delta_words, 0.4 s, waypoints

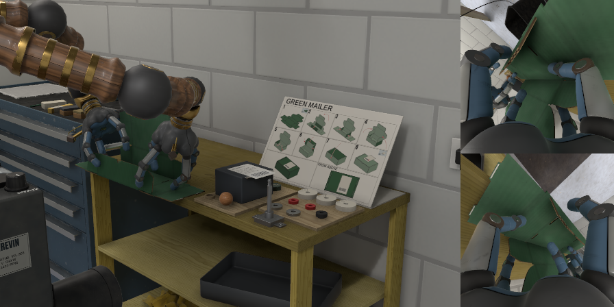R -191 533 1690, -29 91 29, -65 -42 64, 72, tips 0 -45 181, 89 0 179, 0 47 179, -89 0 179. L -353 524 1867, 52 68 -53, -47 74 49, 74, tips 0 44 179, 82 4 180, 0 -50 179, -62 1 179. Base. Camera 573, 0 27 96, 100 0 0

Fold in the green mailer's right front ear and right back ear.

R left 2 down 5 away 1 tipaway 0 open 10t500490496i500500500m500500500r500500500 L down 5 away 1 tipnear 1 open 2t500503500i515500499m500500500r485500499 B500500500
